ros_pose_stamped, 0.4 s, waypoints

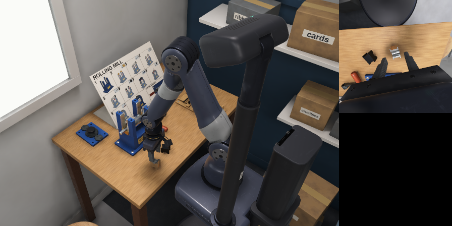R 356 82 85, -1 0 -100, -31 95 0, 49. Base. Camera -315 681 1171, 51 -52 -68, -72 -69 0
pose: {position: {x: 0.3562, y: 0.0816, z: 0.0846}, orientation: {x: 0.159, y: -0.987, z: 0.000, w: 0.003}}
gripper: {position: 0.0490}
base: {forward: 0.0000, left: 0.0000, turn_left: 0.000}

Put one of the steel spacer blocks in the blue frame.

pose: {position: {x: 0.3573, y: 0.0819, z: 0.0406}, orientation: {x: 0.159, y: -0.987, z: -0.002, w: 0.001}}
base: {forward: 0.0002, left: 0.0000, turn_left: 0.000}
